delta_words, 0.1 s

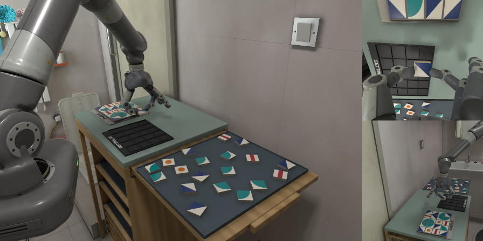R -182 417 1045, 2 100 1, 81 -2 58, 32, tips 0 -30 158, 30 114 166, 0 26 160, -30 114 166. Base. Camera 1341, -1 41 91, 100 3 0

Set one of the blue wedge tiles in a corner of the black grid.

R left 3 down 29 away 21 cw 1 tipright 1 close 15t500502499i500500500m500498499r500500500 B500500500
